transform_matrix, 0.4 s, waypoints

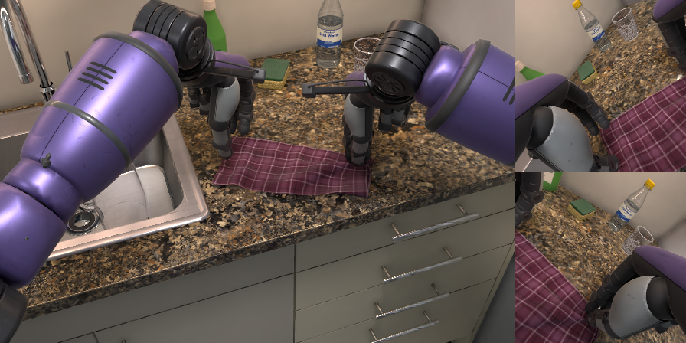R 862 -142 27, -2 1 -100, 96 -29 -2, 0, tips 27 73 217, 41 88 219, 11 87 219, -18 75 98, -39 74 89. L 942 105 61, -1 0 -100, -90 44 1, 56, tips 26 -41 218, 42 -123 219, 11 -124 220, -17 -70 115, -37 -69 104. Camera 113 202 713, 73 -13 -67, -21 -98 -4
right matrix: 0.289 0.957 -0.016 0.862 0.957 -0.289 0.006 -0.142 0.001 -0.017 -1.000 0.027; gripper: 0.000; thumb: 0.027 0.073 0.217; index: 0.041 0.088 0.219; middle: 0.011 0.087 0.219; ring: -0.018 0.075 0.098; little: -0.039 0.074 0.089
left matrix: -0.438 -0.899 -0.011 0.942 -0.899 0.438 0.001 0.105 0.004 0.011 -1.000 0.061; gripper: 0.056; thumb: 0.026 -0.041 0.218; index: 0.042 -0.123 0.219; middle: 0.011 -0.124 0.220; ring: -0.017 -0.070 0.115; little: -0.037 -0.069 0.104

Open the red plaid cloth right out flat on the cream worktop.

right matrix: 0.290 0.957 -0.019 0.851 0.957 -0.290 0.005 -0.138 -0.001 -0.020 -1.000 0.062; thumb: 0.028 0.090 0.211; index: 0.039 0.079 0.216; middle: 0.010 0.080 0.215; little: -0.038 0.073 0.089
left matrix: -0.439 -0.898 -0.020 0.942 -0.898 0.439 0.005 0.105 0.004 0.020 -1.000 0.073; gripper: 0.055; thumb: 0.026 -0.042 0.218; index: 0.042 -0.124 0.220; middle: 0.011 -0.123 0.219
